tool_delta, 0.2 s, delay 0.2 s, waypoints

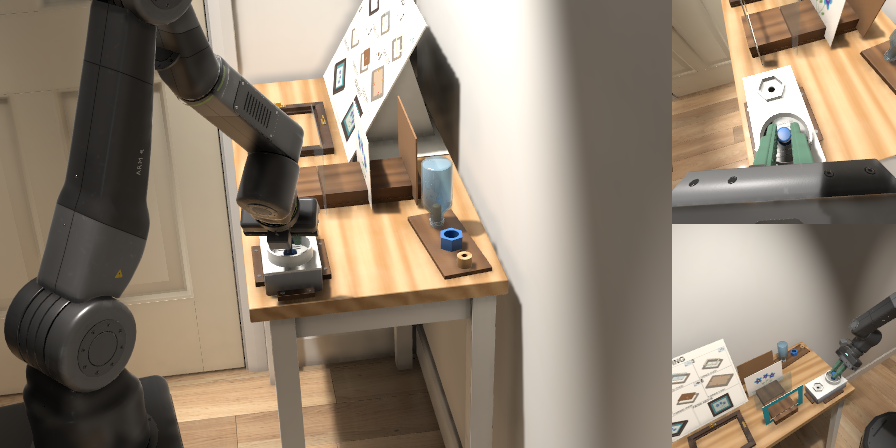R -119 910 1495, 5 76 65, 100 1 -9, 16. Base. Camera 989, -3 51 86, 100 5 0

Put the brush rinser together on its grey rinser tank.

R498500503500500500516 B501500500
